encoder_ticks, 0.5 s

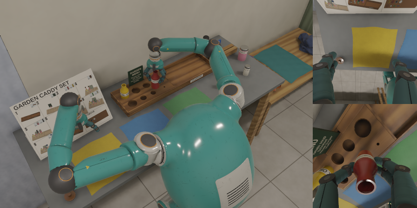R joints 106 56 -65 96 -85 98 19, 519 -128 949, 0 1 -100, -69 -72 -1, 39, tips 0 -29 145, 12 28 147, -12 27 146. L joints 118 118 -76 126 -66 97 -54, 341 393 1024, 1 0 -100, 0 -100 0, 126, tips 0 75 145, 12 -74 147, -12 -74 147. Torso joints 410. Base. Camera -460 566 2074, 54 -39 -74, -59 -81 0
3259,2685,1314,3144,1080,3158,2260,39,0,-29,145,12,28,147,-12,27,146,3391,3387,1179,3479,1295,3147,1433,126,0,75,145,12,-74,147,-12,-74,147,410,0,0,2048

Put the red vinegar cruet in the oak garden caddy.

3317,2494,1283,2887,1039,3154,2196,25,0,-11,140,12,14,143,-12,15,143,3391,3387,1179,3479,1295,3146,1433,126,0,75,145,12,-74,147,-12,-74,147,410,0,0,2048
